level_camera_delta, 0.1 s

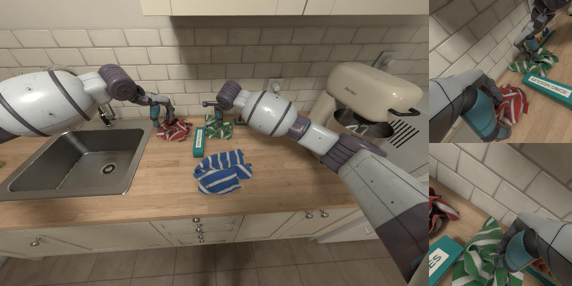R 23 487 653, -1 100 1, -9 -1 100, 0, tips 19 43 154, 28 62 154, 6 64 155. L -232 401 541, 0 100 1, -39 0 -92, 60, tips 21 -18 154, 30 -98 154, 6 -99 155. Base. Head -5 45. Camera 1448, 0 71 71, 100 0 0

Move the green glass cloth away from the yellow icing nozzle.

R500483499503500500500t506535486i500479491m501491495 L500500500500500500499t500500500i500500500m500500500 B500500500
